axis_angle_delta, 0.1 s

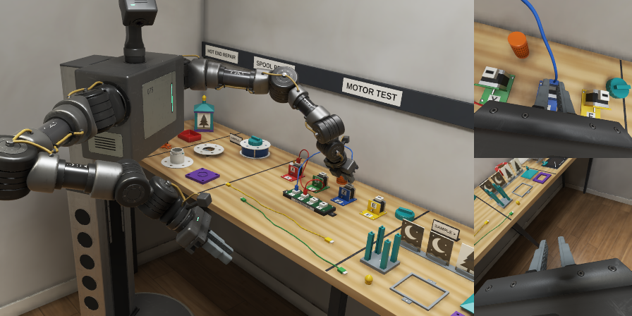R 508 -406 995, 74 20 -64, 26 -97 0, 22. L 705 381 888, 33 57 -75, 87 -50 0, 16. Base. Camera 814 -1277 1615, -29 88 -38, 94 33 3

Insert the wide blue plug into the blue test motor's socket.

right position: 0.0 0.0 0.0
left position: 0.1 0.1 -0.5; rotation: 0.16 -0.78 -0.60 0.1; gripper: 0.0
base: 0.0 0.0 0.0
